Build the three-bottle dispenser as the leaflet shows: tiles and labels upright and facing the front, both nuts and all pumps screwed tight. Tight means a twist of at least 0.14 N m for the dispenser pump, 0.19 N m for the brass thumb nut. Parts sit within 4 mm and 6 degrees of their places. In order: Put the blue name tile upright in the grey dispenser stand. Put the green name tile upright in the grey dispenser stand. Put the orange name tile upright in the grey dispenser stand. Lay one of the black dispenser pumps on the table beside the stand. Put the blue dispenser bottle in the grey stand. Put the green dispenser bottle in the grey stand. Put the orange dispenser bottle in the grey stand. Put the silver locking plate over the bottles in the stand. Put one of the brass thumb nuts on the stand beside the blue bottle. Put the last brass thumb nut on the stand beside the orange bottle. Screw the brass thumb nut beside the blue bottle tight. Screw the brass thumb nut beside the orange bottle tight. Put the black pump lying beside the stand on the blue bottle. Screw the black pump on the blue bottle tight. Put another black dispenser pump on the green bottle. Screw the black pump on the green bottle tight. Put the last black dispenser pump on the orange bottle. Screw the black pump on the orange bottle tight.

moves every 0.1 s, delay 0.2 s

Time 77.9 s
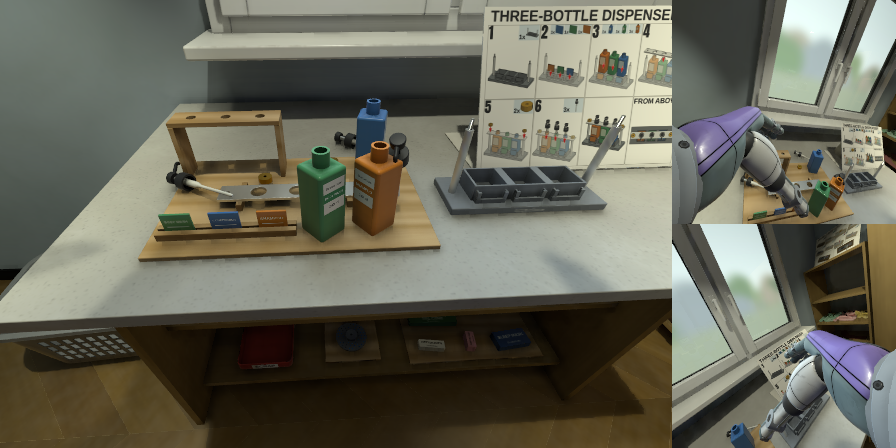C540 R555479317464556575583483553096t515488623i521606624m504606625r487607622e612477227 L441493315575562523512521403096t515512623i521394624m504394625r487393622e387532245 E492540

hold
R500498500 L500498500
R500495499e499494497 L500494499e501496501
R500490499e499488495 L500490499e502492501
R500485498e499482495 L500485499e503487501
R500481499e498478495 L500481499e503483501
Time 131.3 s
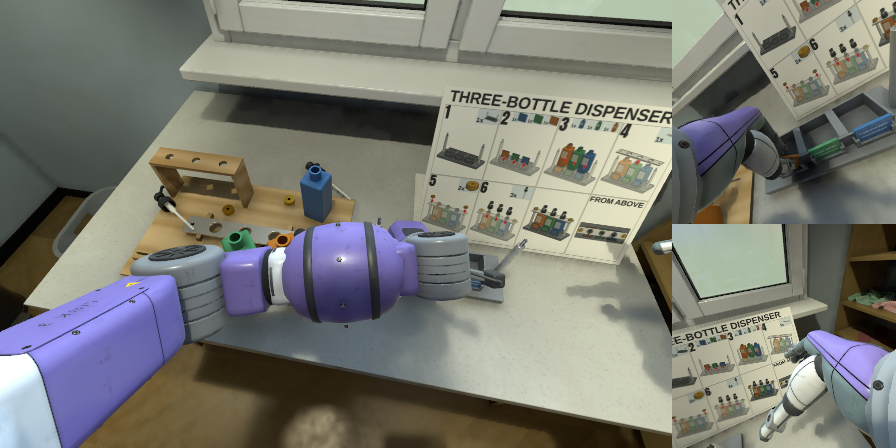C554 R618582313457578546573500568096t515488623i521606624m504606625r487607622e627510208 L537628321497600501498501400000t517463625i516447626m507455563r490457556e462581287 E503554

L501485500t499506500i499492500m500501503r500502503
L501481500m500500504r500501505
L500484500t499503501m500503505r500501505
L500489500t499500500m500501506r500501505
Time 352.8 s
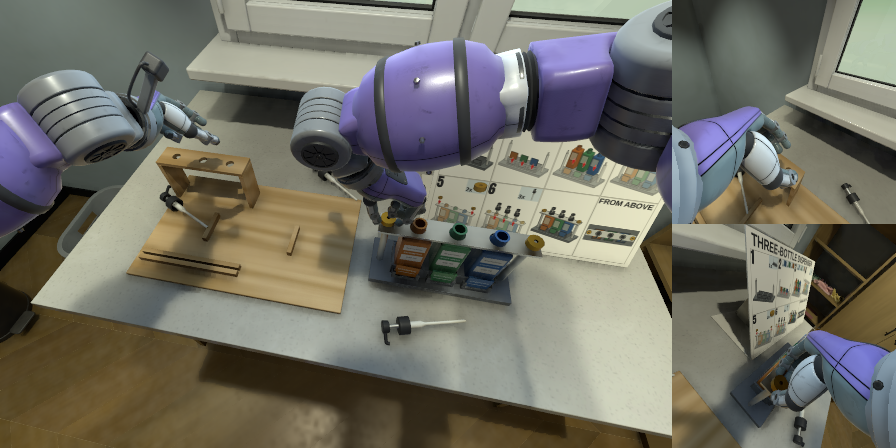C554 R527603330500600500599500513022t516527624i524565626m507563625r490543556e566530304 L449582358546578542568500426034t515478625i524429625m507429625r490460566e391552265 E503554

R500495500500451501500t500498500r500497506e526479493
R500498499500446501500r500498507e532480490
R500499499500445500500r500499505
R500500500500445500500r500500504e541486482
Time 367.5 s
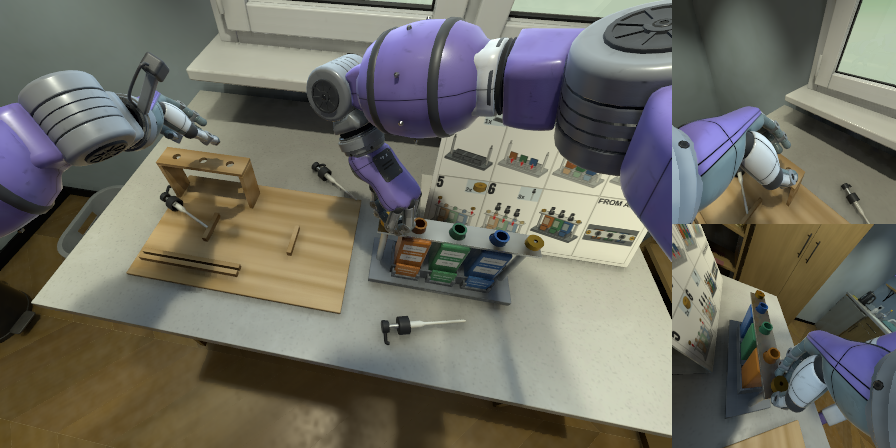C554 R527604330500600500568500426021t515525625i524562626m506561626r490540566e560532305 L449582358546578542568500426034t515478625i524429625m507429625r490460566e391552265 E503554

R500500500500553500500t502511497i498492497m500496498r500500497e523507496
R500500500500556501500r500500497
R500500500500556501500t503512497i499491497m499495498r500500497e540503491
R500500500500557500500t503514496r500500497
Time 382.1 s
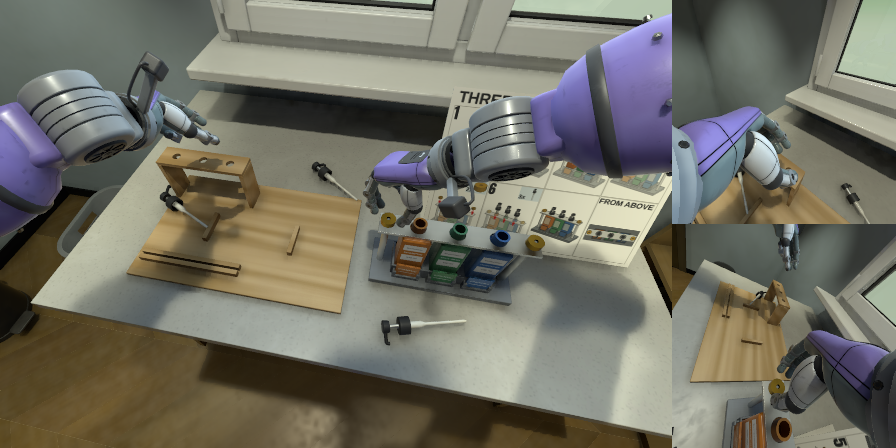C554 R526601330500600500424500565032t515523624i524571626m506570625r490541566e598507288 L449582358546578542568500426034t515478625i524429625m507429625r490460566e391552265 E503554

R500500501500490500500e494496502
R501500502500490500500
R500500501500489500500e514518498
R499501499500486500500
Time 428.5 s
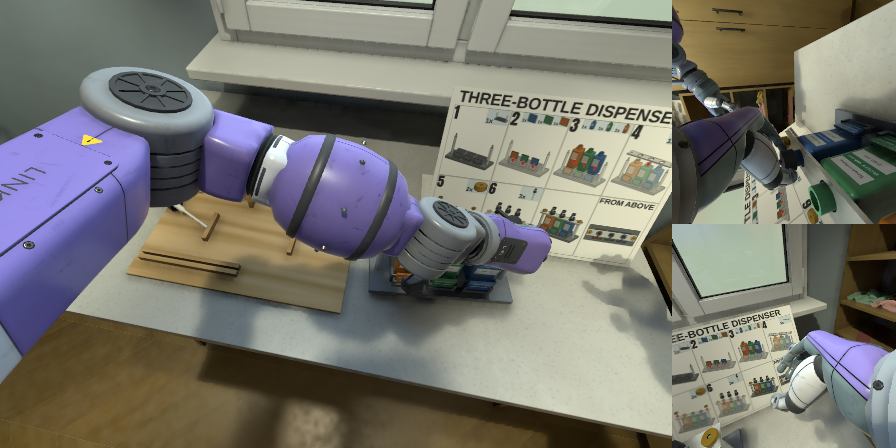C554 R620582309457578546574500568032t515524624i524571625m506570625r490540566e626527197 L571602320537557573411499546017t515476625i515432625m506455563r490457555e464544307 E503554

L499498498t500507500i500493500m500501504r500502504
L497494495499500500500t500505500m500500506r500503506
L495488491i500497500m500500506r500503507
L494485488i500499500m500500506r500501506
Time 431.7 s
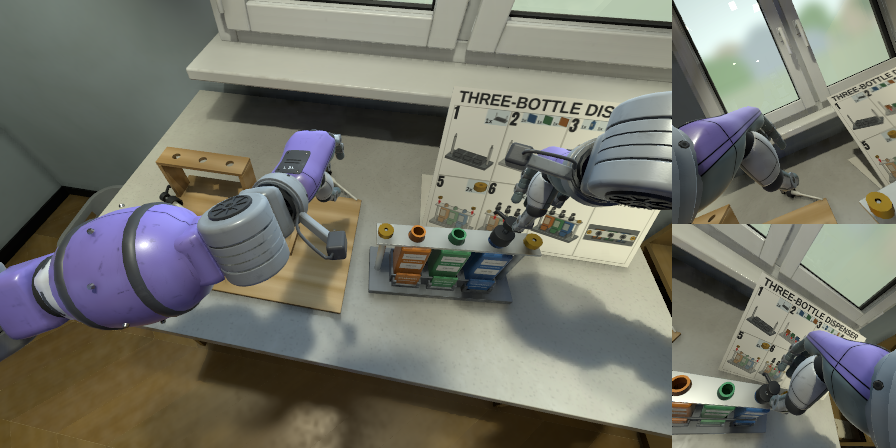C554 R571587321500600500543500590038t515521624i524573625m506573625r490540566e625528258 L503585338532580551495555416026t515482625i515425625m506457574r490460566e414574276 E503554

L462496516486477481500
L463497516486477482500e494496498
L463496516486478483500
L466496515487480484500
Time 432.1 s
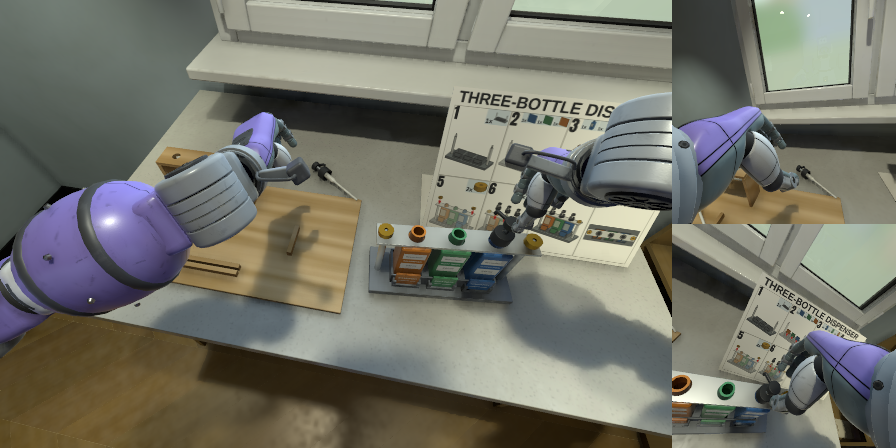C554 R571587321500600500543500590038t515521624i524573625m506573625r490540566e625529258 L487583345539580545536532412026t515482625i515425625m506457574r490460566e410575272 E503554

L472497512489484486500
L480498509492488490500
L488499505495492494500
L494499502
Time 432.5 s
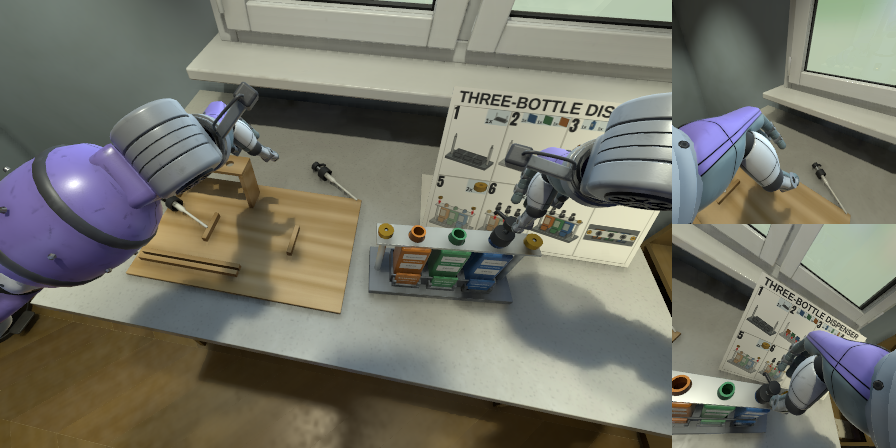C554 R571587321500600500543500590038t515521624i524573625m506573625r490540566e625529258 L473582350546578542563505423026t515482625i515425625m506457574r490460566e408573271 E503554

hold
hold
L501500500500500500500
R500500500500498500500
R500500500500488500500
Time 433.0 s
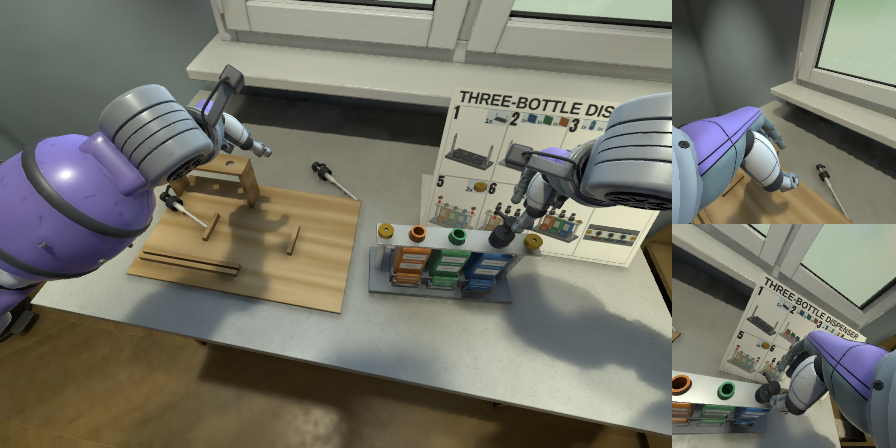C554 R571587321500600500543500590038t515521624i524573625m506573625r490540566e625529258 L471581351546578542567500426026t515482625i515425625m506457574r490460566e408573272 E503554

R500500500500475500500
R500500500500461500500 L500500500
R501500500500453500500
R501500500500453501500
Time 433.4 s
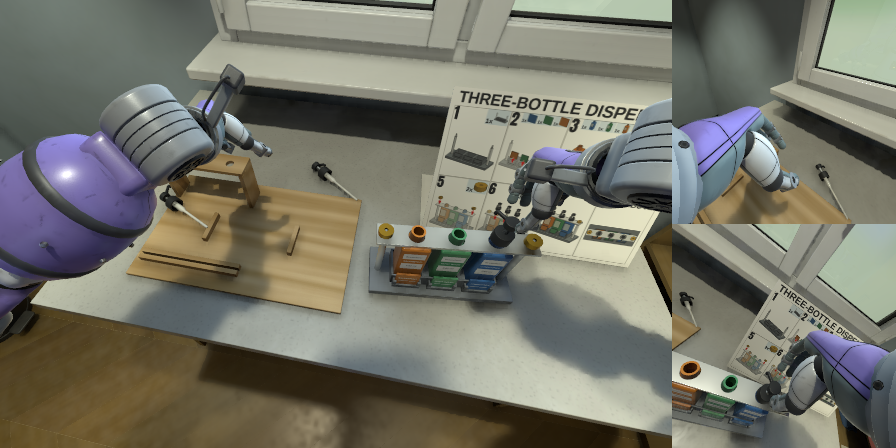C554 R571587321500600499519501598038t515521624i524573625m506573625r490540566e627529253 L471581351547578542567500426026t515482625i515425625m506457574r490460566e408573272 E503554

R500499501500456501500
R500499501501458501500
R501499501501459501500e499497504
R501500501500458501500
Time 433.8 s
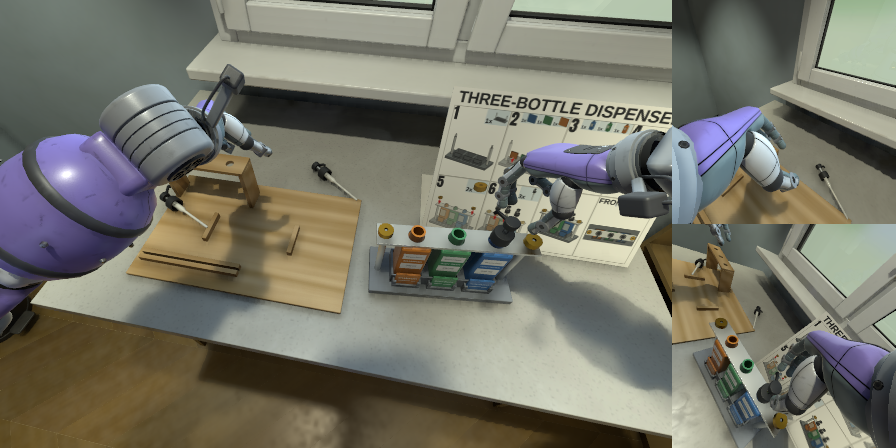C554 R571587321501600499454501589038t515521624i524573625m506573625r490540566e630528243 L471581351547578542567500426026t515482625i515425625m506457574r490460566e408573272 E503554

R500499501500456501500
R499500501500453501500
R499499501500456501500
R499500500500464500500e490499528
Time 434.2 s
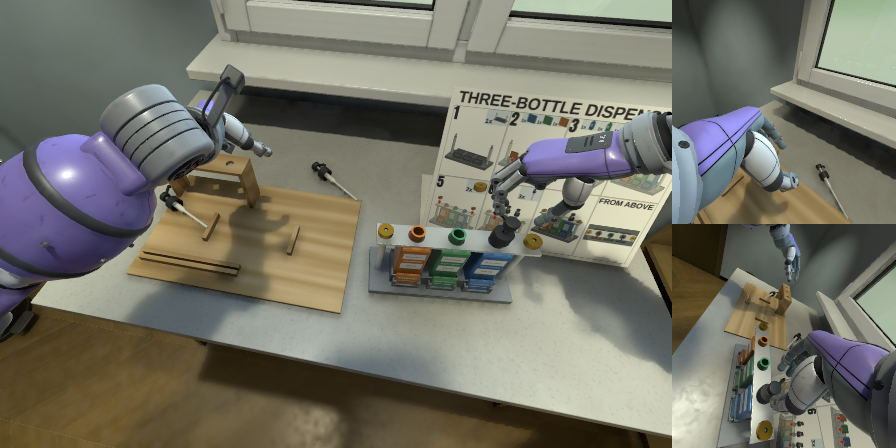C554 R571587321500600500411501545038t515521624i524574625m506573625r490540566e629528247 L471582351546578542567500426026t515482625i515425625m506457574r490460566e408573272 E503554

R500506500500476500500
R500515500500489500500
R500522500
R500525499
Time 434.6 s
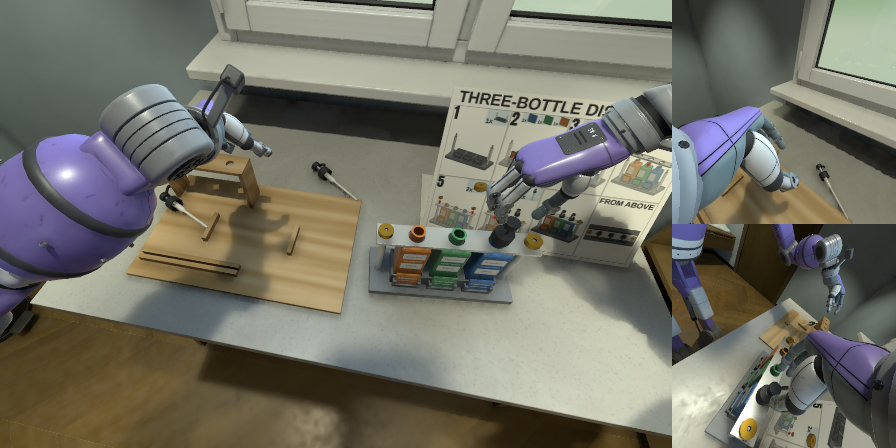C554 R571589321500600500400500502038t515521624i524574625m506573625r490540566e625528258 L471581351546578542567500426026t515482625i515425625m506457574r490460566e408573272 E503554

R500524500
R500520500
R501512500
R501505500
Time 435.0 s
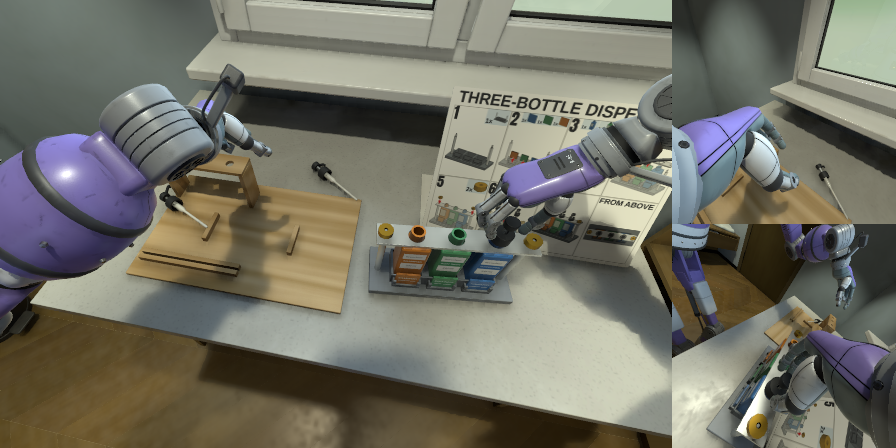C554 R571599321500600499400500501038t515521624i524574625m506573625r490540566e624531260 L471581351546578542567500426026t515482625i515425625m506457574r490460566e408573272 E503554

R500501500
hold
Rt500501500
Rt500506500i500495500m500495500
hold
Rt500505500i500495500m500495500
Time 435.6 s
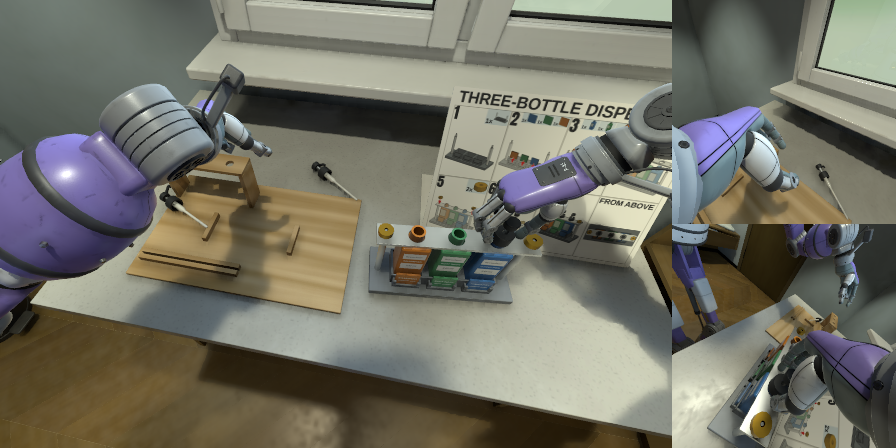C554 R571601321500600500400500501038t515521624i524574625m506573625r490540566e624533260 L471581351546578542567500426026t515482625i515425625m506457574r490460566e408573272 E503554

Rt500504500i500495500m500495500
Rt500499500i500495500m501500500
Rt500501500i500499500m500499500
R500499500500499500500t501508498i499498499m500497499
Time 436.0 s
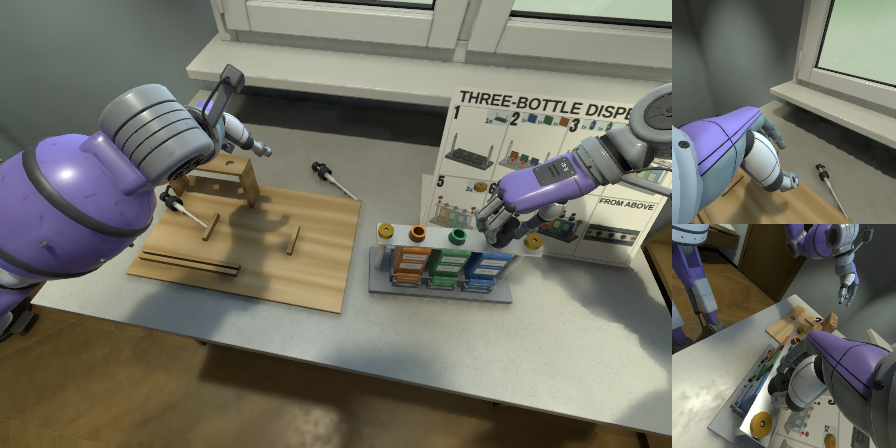C554 R571601321500600500400500501028t515525625i524568625m506568626r490540566e624533260 L471581351546578542567500426026t515482625i515425625m506457574r490460566e408573272 E503554

R500498500500497500500t502515497i499496499m500494498r500500497
R500497500500496500500t501513497
R500498500500497500500i499494499m500494498r500500497
R500498500500498500500t501512497m500493498r500500497
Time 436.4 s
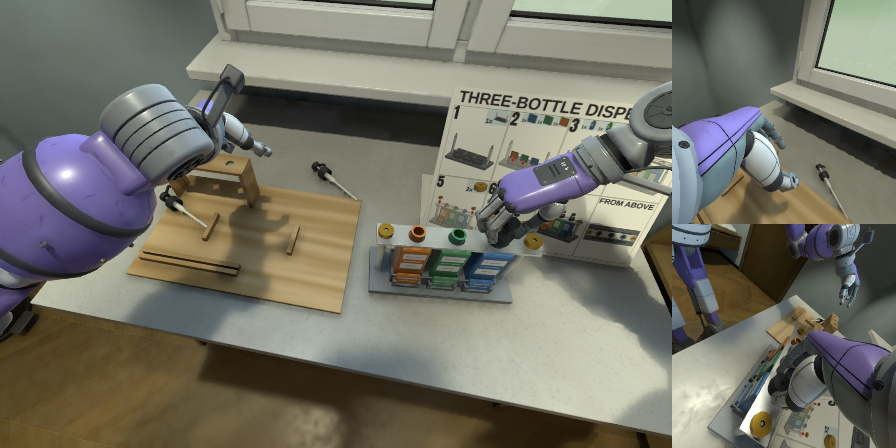C554 R571601321500600499400500499026t515526624i524567625m506568626r490540565e623533260 L471581351546578542567500426026t515482625i515425625m506457574r490460566e408573272 E503554

Rt501514496i499493498m500492497
Rt501515496i499492498r500500497
Rr500501497
Rt501516496i499492498
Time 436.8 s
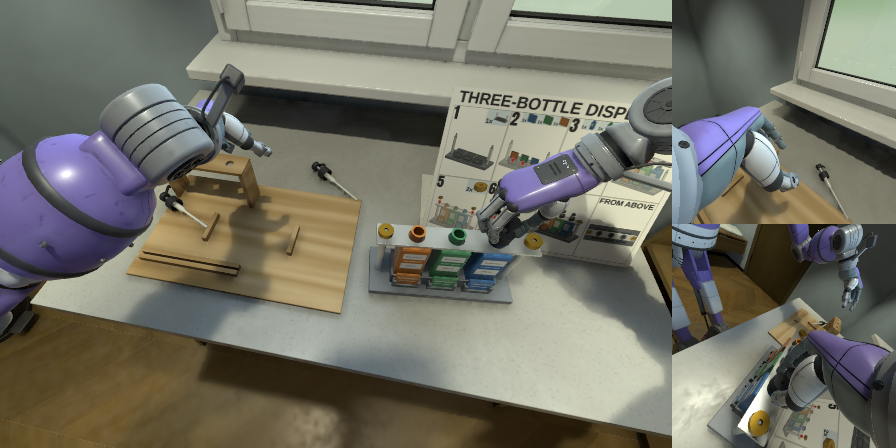C554 R571600321500600499400500496025t515527624i524567626m506567626r490540561e623533261 L471581351546578542567500426026t515482625i515425625m506457574r490460566e408573272 E503554

R500500500500505500500r500501498
R499501500500513500500
R500501500500522500500r500501498
R500500499500529500500e509493479
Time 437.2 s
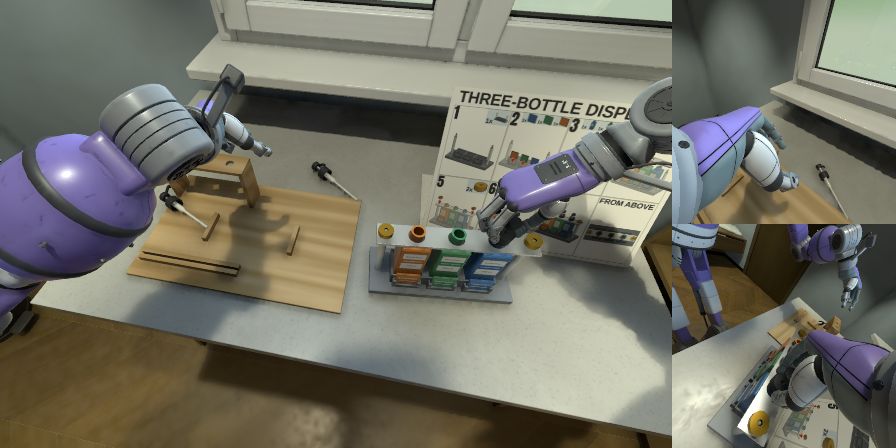C554 R571600321500600499400500498025t515527624i524566626m506567625r490541558e623532260 L471581351546578542567500426026t515482625i515425625m506457574r490460566e408573272 E503554

R500500499500530500500
R500499500501525500500
R500501500501516500500
R500502500 L500500500
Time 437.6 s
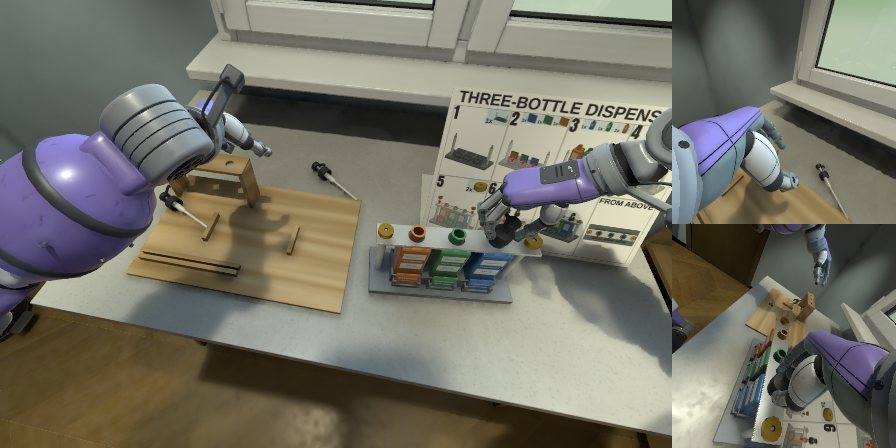C554 R571600321500600499407500536025t515527624i524566626m506567625r490542556e627530253 L471581351547578542567500426026t515482625i515425625m506457574r490460566e408573272 E503554

R500503500
R500503500
R500502500500507500500
R500501500500519500500
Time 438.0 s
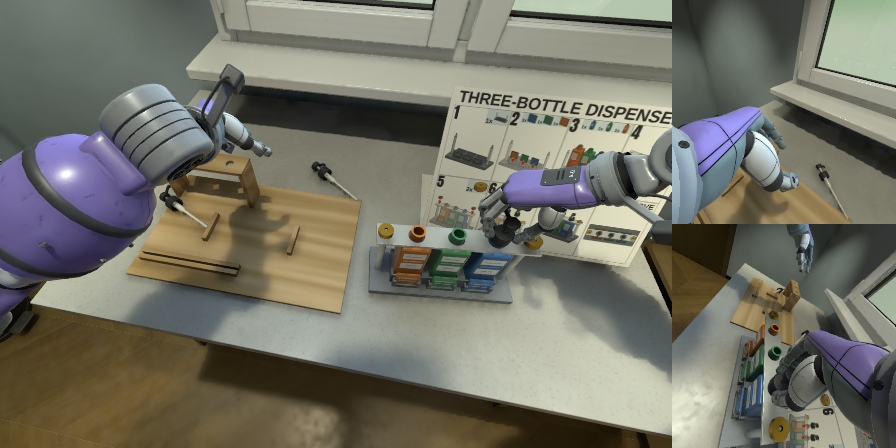C554 R571601321500600500413500549025t515527624i524566626m506567625r490542556e628530250 L471581351547578542567500426026t515482625i515425625m506457574r490460566e408573272 E503554

R501501499499528500500
R501501499500533500500
R500501500500534500500
R499501500500536500500
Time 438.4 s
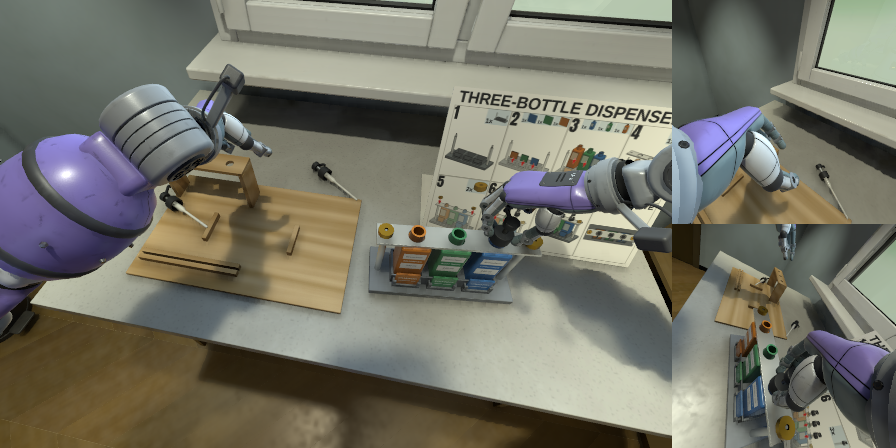C554 R571601321500600500426500568025t514527624i524566625m507567625r490542556e629530247 L471581351547578542567500426026t515482625i515425625m506457574r490460566e408573272 E503554

R500501500500538500500
R500501500501540500500
R500501500501545500500
R500501501500550500500
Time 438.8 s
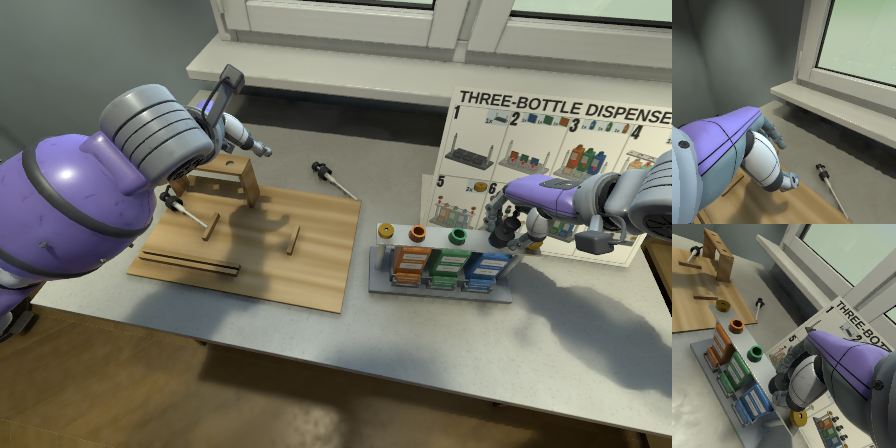C554 R571601321500600499469501595025t514527624i524566625m507567625r490542556e629531246 L471581351546578542567500426026t515482625i515425625m506457574r490460566e408573272 E503554

R501501501500554500500e482510544
R500501500500553499500
R500501500500553499500t504516496r500501500
R500501500499554499500e470513545
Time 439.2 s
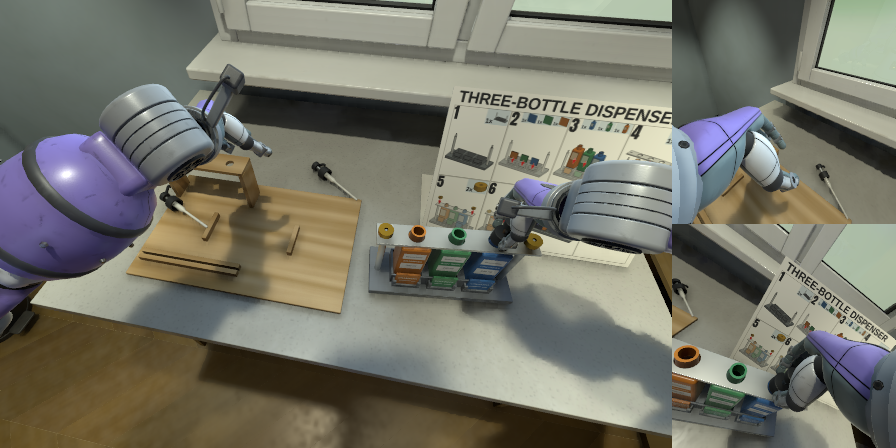C554 R571601321499600501539500592024t514527624i524566625m507567625r490542556e624535258 L471581351546578542567500426026t515482625i515425625m506457574r490460566e408573272 E503554

R500501500499554499500e469509541
R500501500499554499500e470497538
R500501499499547499500e475487530
R500501499498536499500e481482522
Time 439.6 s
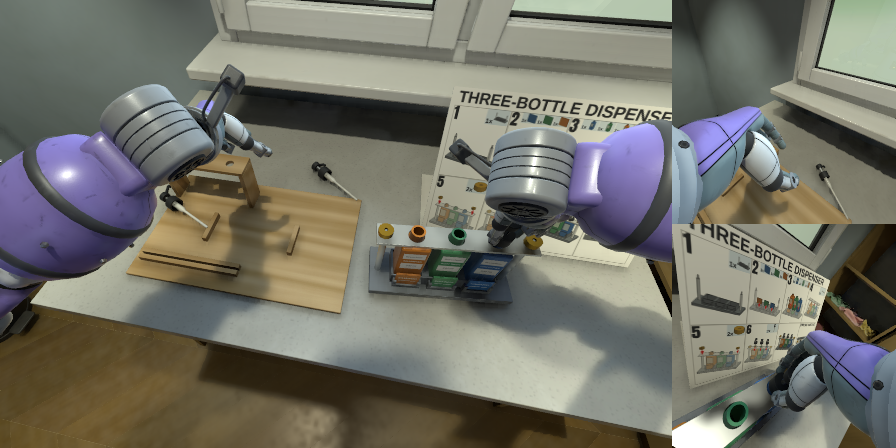C554 R571601321499600502592500538025t515527624i524566625m507567625r490543556e613540275 L471581351546578542567500426026t515482625i515425625m506457574r490460566e408573272 E503554

R500500499498521500500
R500500500499509500500
hold
hold
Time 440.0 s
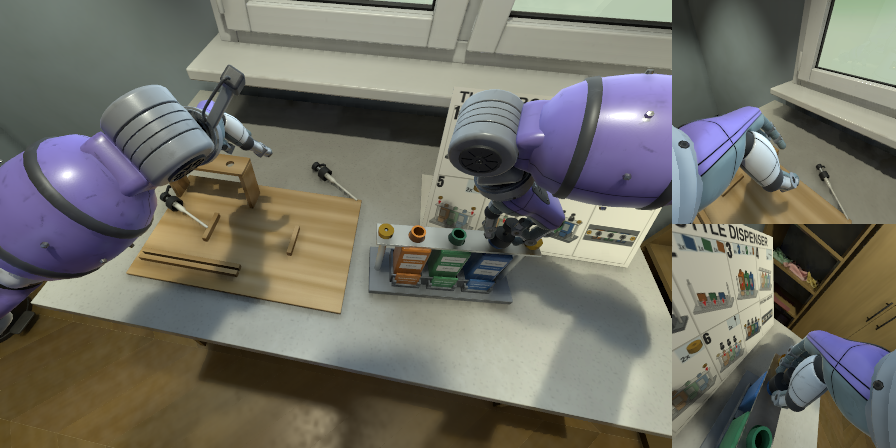C554 R571602321500600501599500486025t515527624i524566625m507567625r490543556e605535285 L471582351546578542567500426026t515482625i515425625m506457574r490460566e408573271 E503554

R500501500500499500500t502514496i499493498m499493498e500494501
R501501500500498500500t501506499i499497499m500497499e499492502
R501500500500497500500t500499500i500501500m500501500
R500498499t500499500i500501500
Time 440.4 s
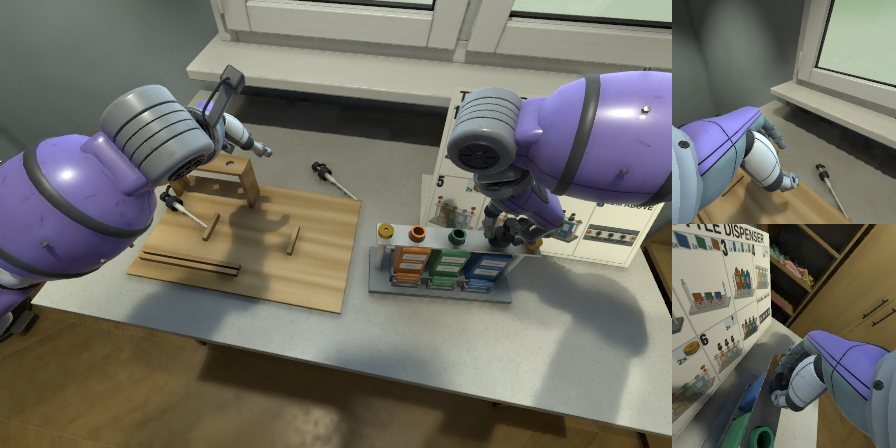C554 R571602321500600501599500485025t515527624i524566625m506567625r490543556e605534285 L471582351546578542567500426026t515482625i515425625m506457574r490460566e408573272 E503554

R500491499499501500500t500499500i500502500m500502500
R501482500499501500500t500498500i500502500m500502500
R501477500499490500500t500496500i500505500m500505500
R500478500500475500500t500495500m500504500r500498504
